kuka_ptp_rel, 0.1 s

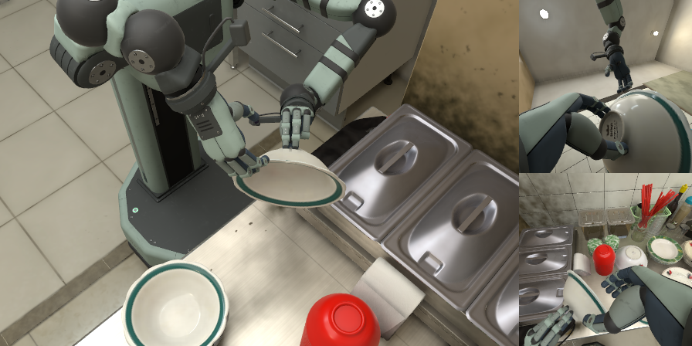R joints 165 -12 -37 91 -68 -39 86, 503 -173 369, 0 69 -72, 75 -48 -46, 49, tips 13 8 104, 17 70 105, 3 70 105, -11 71 103. L joints 89 22 55 115 -75 26 -127, 493 -87 250, 67 -73 -15, -10 12 -99, 52, tips 12 -7 105, 20 -71 106, 5 -73 105, -8 -37 47. Torso joints 605. Camera 810 -465 884, -41 40 -82, 69 72 1

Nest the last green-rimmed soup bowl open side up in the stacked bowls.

R: PTP_REL {A1 0.01, A2 -0.04, A3 -0.01, A4 0.05, A5 0.01, A6 0.04, A7 -0.02}
R: GRIP(49.2)
L: PTP_REL {A1 -1.23, A2 0.22, A3 0.80, A4 -0.30, A5 -0.23, A6 -1.60, A7 -0.90}
L: GRIP(37.8)
